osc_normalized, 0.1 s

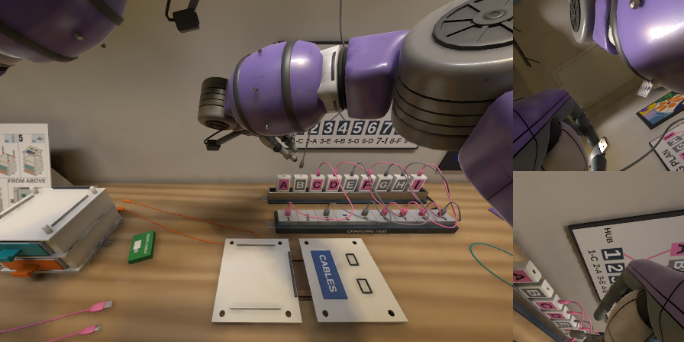R 612 -92 232, -10 -72 -69, 97 -23 11, 11, tips 15 28 124, 15 65 125, 6 43 74, -10 40 66. L 544 -97 530, 79 -61 -6, 61 79 -1, 4, tips 17 -33 107, 18 -59 107, 7 -45 63, -10 -43 57. Base. Head 0 33. Camera 200 0 441, 84 0 -54, 0 -100 0

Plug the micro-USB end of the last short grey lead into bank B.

[-0.006, -0.031, -0.033, 0.003, -0.008, -0.005, 0.77, 0.000, 0.000, 0.000, 0.000, 0.000, 0.000, 0.000, 0.000, 0.000, 0.000, 0.000, 0.000, 0.000, 0.000, 0.000, 0.000, 0.000, 0.000, 1.00, 0.000, 0.000, 0.000, 0.000, 0.000, 0.000, 0.000, 0.000, 0.000, 0.000, 0.000, 0.000, 0.000, 0.000, 0.000, 0.000, 0.000]
